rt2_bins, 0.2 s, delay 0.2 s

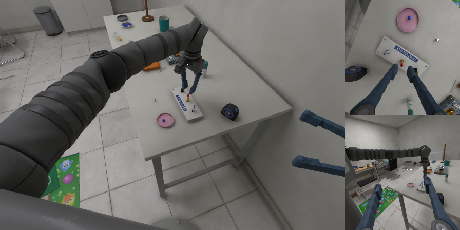R 355 -243 297, 33 94 -9, 94 -33 1, 124. L 678 57 102, 0 0 -100, 56 83 0, 27. Camera 94 15 640, 61 12 -79, 20 -98 0

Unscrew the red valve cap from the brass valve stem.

0 128 128 128 128 128 128 0 127 128 123 128 128 52 211
